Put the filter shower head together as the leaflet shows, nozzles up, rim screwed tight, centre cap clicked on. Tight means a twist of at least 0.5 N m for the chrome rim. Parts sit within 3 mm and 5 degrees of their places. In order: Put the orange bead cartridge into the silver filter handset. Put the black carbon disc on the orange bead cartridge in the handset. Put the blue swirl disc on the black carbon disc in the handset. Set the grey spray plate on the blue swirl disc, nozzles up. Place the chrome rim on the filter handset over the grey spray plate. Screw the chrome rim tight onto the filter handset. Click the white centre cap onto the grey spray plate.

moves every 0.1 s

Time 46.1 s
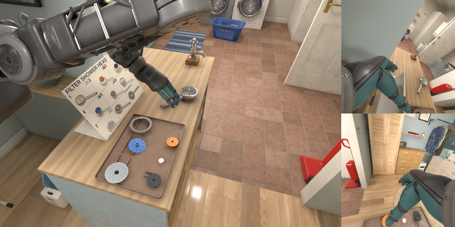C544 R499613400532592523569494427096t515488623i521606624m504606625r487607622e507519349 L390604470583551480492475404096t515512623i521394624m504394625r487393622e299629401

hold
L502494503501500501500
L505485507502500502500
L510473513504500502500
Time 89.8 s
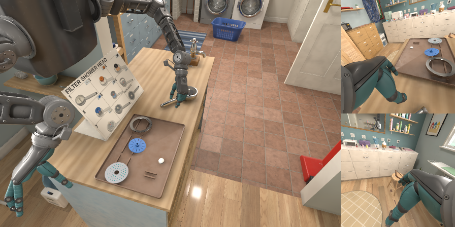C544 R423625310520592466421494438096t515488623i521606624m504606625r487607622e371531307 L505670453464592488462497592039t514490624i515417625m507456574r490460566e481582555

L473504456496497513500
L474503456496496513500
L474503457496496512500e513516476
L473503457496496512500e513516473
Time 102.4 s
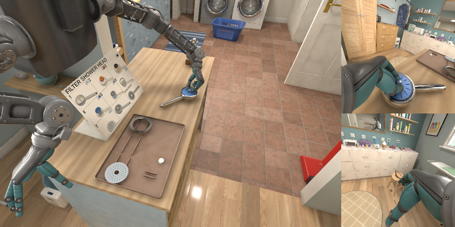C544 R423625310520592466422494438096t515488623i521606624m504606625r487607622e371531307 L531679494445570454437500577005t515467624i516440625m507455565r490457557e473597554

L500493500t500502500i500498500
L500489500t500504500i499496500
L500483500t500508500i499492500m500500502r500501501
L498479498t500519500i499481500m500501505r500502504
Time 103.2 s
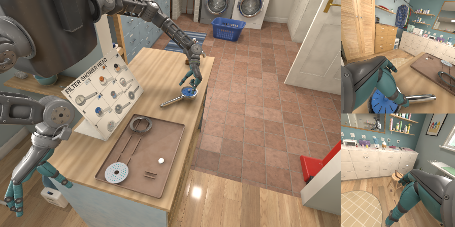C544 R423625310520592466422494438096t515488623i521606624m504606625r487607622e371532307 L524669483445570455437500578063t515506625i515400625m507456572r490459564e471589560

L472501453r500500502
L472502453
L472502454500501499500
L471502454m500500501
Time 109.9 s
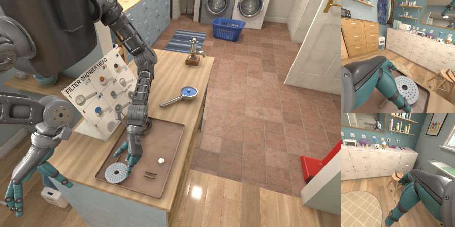C544 R423625310520592466422494438096t515488623i521606624m504606625r487607622e371532307 L453678367444572458442502581072t515512623i515396624m507456574r490459566e470630497

hold
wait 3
L498502499
L497503498
L496503497
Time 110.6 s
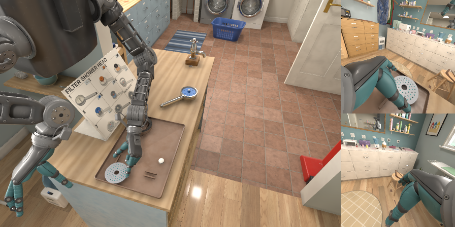C544 R423625310520592466422494438096t515488623i521606624m504606625r487607622e371532307 L452679367444572458442502581072t515512623i515396624m507456574r490459566e470630496

L496503497
L496503497
L496503498500500501500
L497502498
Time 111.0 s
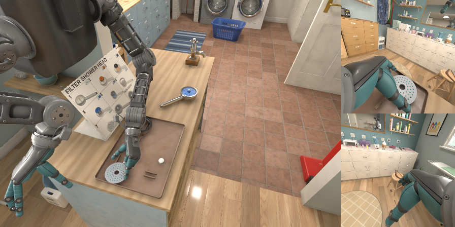C544 R423625310520592466422494438096t515488623i521606624m504606625r487607622e371532307 L450680365444571458442502581072t515512623i515396624m507456574r490459566e469631495

L497503497
L496503497
L496503498
L497503498
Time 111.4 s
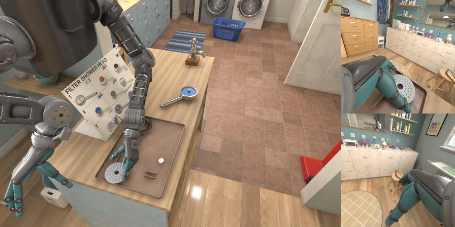C544 R423625310520592466422494438096t515488623i521606624m504606625r487607622e371532307 L449681364443571458442501581072t515512623i515396624m507456574r490459566e467632494

L497504498
L497504498
L498505498
L499505499499500500500
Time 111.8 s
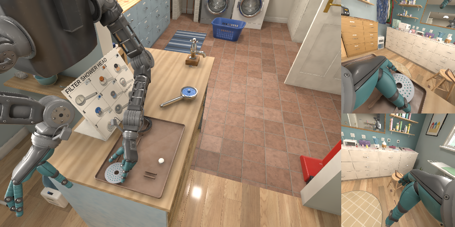C544 R423625310520592466422494438096t515488623i521606624m504606625r487607622e371532307 L448683363443571458442501581072t515512623i515396624m507456574r490459566e466632492

L499505499
L499505500
L499505500
L500505500
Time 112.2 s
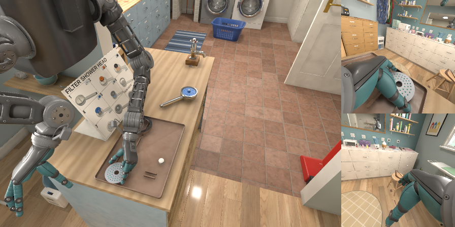C544 R423625310520592466422494438096t515488623i521606624m504606625r487607622e371532307 L447685363443571458442502581072t515512623i515396624m507456574r490459566e466633492

L500505500
L501505500
L500506500
L500500500
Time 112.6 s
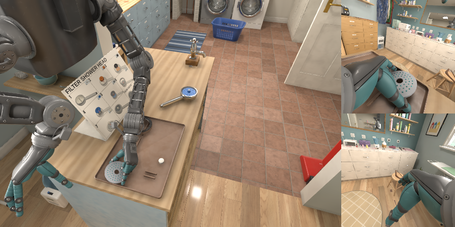C544 R423625310520592466422494438096t515488623i521606624m504606625r487607622e371532307 L448687363443571457442502581072t516513623i515396624m507456574r490459565e466633491

Lr500501501
hold
hold
hold
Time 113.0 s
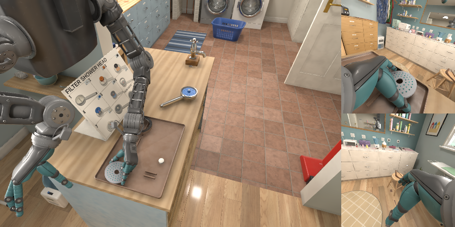C544 R423625310520592466422494438096t515488623i521606624m504606625r487607622e371532307 L448687363443571458442502581072t515513623i515396624m507456574r490460566e465633491

hold
hold
hold
L500495501
L502488502r500499501
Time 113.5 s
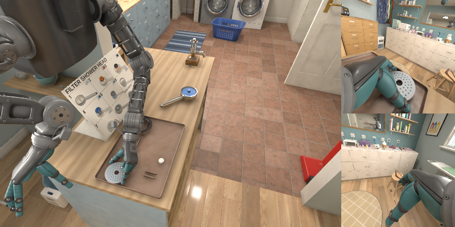C544 R423625310520592466422494438096t515488623i521606624m504606625r487607622e371532307 L448685363443571458442502581072t515512623i515396624m507456574r490460566e466633492

L507483505
L512482507r500499500
L512486507r500500499
L509492506
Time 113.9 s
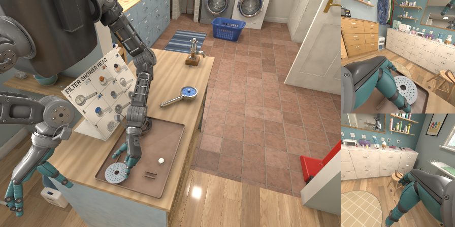C544 R423625310520592466422494438096t515488623i521606624m504606625r487607622e371532307 L452679366444571458442502581072t515512623i515396624m507456574r490459566e469631496

L504496503
hold
hold
L500500500
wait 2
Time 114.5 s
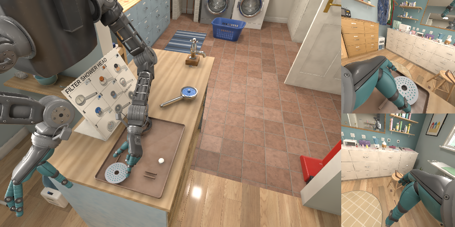C544 R423625310520592466422494438096t515488623i521606624m504606625r487607622e371532307 L453678367443571458442502581072t515512623i515396624m507456574r490460566e470630497

L499501499
L498502498
L496503497
L496504498
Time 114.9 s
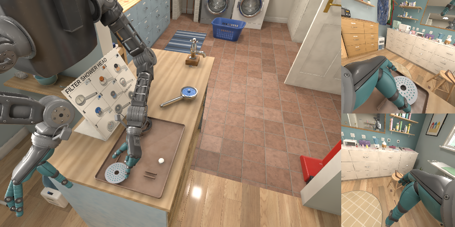C544 R423625310520592466422494438096t515488623i521606624m504606625r487607622e371532307 L452679366443571458442502581072t515512623i515396624m507456574r490460566e469631496

L496504498
L496503498
L496503497
L496503497
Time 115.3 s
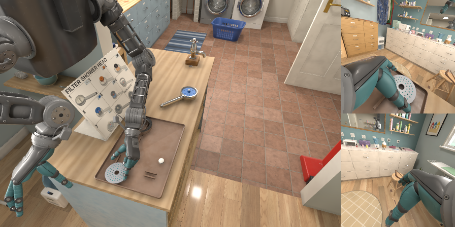C544 R423625310520592466422494438096t515488623i521606624m504606625r487607622e371532307 L450681365443571458442502581072t515512623i515396624m507456574r490460566e468632495

L496503497
L497503497
L497504498
L497505499
